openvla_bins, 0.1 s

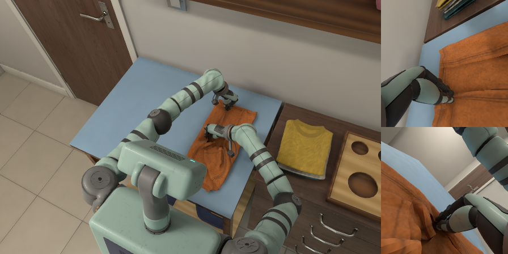R 72 37 1296, -29 31 91, -80 -59 -5, 0, tips 11 33 105, 18 41 105, 1 41 106. L 163 -84 1366, -13 58 81, -97 8 -21, 0, tips 12 -33 106, 19 -41 105, 2 -39 106. Base. Camera 1125, -10 -55 -83

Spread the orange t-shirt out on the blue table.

129 127 127 128 128 128 0 128 128 128 128 128 128 128 128 128 129 127 126 128 129 127 0 128 128 128 128 128 128 128 128 128 128 128 128
